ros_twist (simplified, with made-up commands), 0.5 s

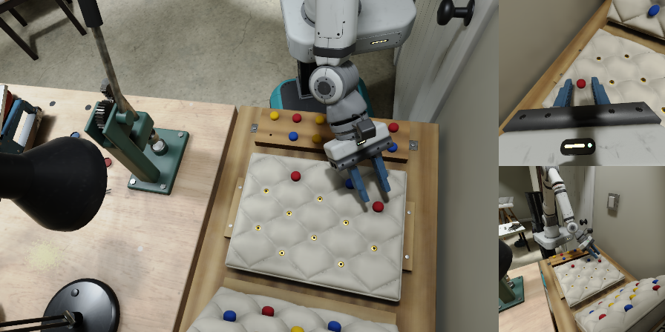R 640 -27 56, 71 24 -66, 32 -95 0, 34. Camera 888 -179 738, -44 -11 -89, 9 98 -16

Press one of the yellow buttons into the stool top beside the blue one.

twist: {linear: {x: -0.188, y: -0.096, z: 0.015}, angular: {x: 0.00, y: 0.01, z: 0.00}}
gripper: {position: 0.034}
